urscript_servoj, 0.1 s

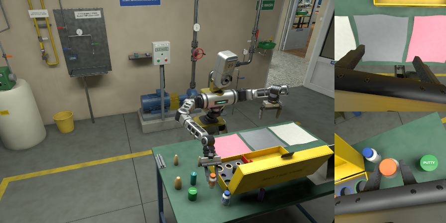R joints 102 38 -109 54 -91 53 28, 697 -351 132, 58 -7 -81, -13 -99 0, 41. L joints 115 51 -85 104 -67 110 46, 391 221 252, 0 0 -100, -21 -98 0, 110. Torso joints 365. Base. Camera 1452 -807 1037, -84 23 -49, 27 96 -2
servoj([1.7852, 0.6583, -1.9067, 0.9508, -1.5914, 0.9317, 0.4811]) # right
rq_move(161) # right
servoj([2.0105, 0.8819, -1.4758, 1.8146, -1.1737, 1.9148, 0.8025]) # left
rq_move(0) # left
set_torso([0.365])
set_base([0.000, 0.000, 0.0000])

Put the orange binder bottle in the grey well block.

servoj([1.8328, 0.7010, -1.8914, 1.0949, -1.5944, 0.9559, 0.4676]) # right
rq_move(184) # right
